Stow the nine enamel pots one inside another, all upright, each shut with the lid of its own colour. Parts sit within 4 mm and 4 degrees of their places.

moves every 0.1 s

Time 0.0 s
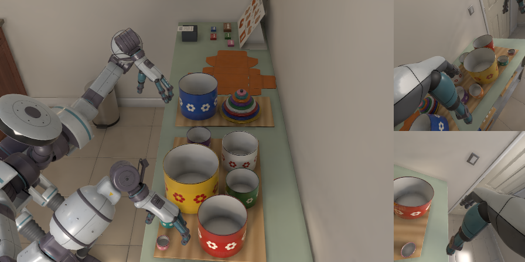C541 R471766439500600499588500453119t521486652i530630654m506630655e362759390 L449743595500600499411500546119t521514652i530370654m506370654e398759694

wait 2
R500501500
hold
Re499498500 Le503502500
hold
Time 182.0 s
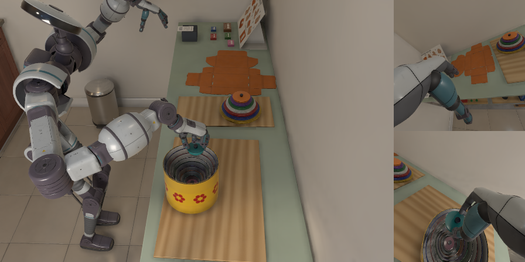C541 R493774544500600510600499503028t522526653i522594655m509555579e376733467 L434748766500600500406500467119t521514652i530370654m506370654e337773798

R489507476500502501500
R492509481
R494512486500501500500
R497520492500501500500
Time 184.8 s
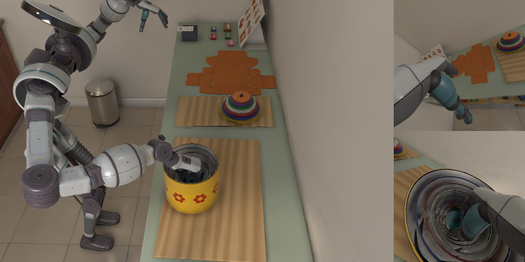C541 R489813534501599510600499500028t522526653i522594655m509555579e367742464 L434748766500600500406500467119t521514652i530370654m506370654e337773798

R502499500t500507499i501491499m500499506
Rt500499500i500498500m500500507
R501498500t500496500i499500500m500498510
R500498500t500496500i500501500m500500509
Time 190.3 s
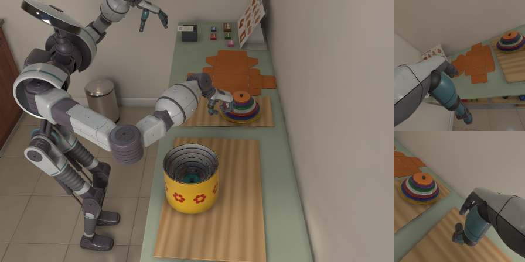C541 R526786615498600504597501524015t524532633i526581635m509554593e433738509 L434748766500600500406500467119t521514652i530370654m506370654e337773798

R524507550500496499500t500508497i501493497m500500497e528503543
R523508550500496499500t500502500i500501500m500500499e527504545
R523507550499496499500e525504546
R524507550499496498500m500500502e523503548
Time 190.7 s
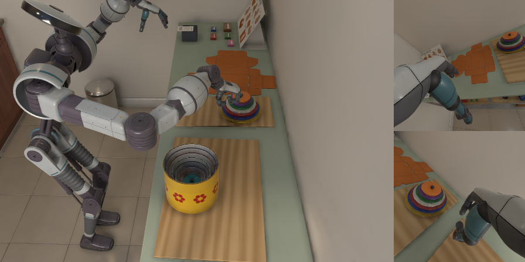C541 R535789636498600503596501530012t524536633i526581635m509554592e444739528 L434748766500600500406500467119t521514652i530370654m506370654e337773798

R524508551499496498500e520503550
R524508551500496498500e518503551
R523508550500496499500e516504553
R523510548500496499500e513505553
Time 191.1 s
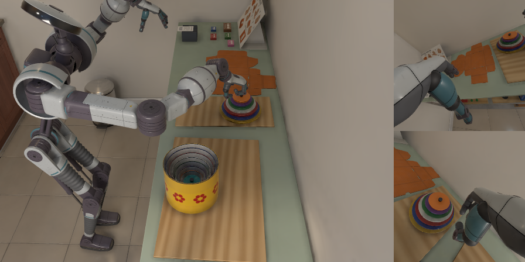C541 R545793657498600502594501535013t524535633i526582635m509554593e452740550 L434748766500600500406500467119t521514652i530370654m506370654e337773798

R522509547499496498500e510504553
R520510542499496498500e507505550
R518511538500497498500e505506546
R516511532500498498500e503505541
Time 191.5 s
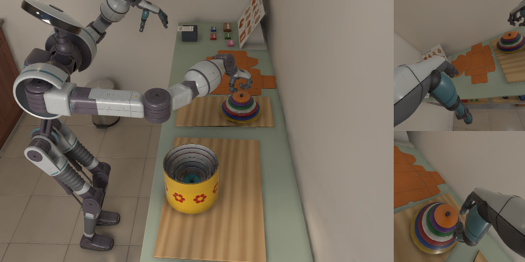C541 R553797674499600501592501540013t524535633i526582635m509554593e455742572 L434748766500600500406500467119t521514652i530370654m506370654e337773798

R514513528500498499500
R511513522500498499500
R509513517
R507513511500499498500
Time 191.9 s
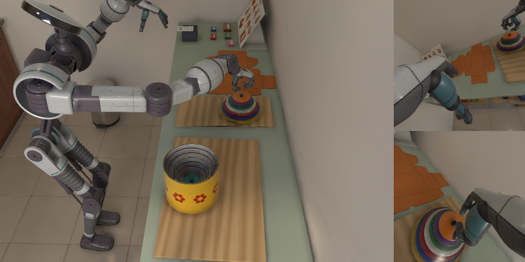C541 R557802683499600500591501542013t524535633i526582635m509554593e455745586 L434748766500600500406500467119t521514652i530370654m506370654e337773798

R505513507
R502509503
hold
R500500500
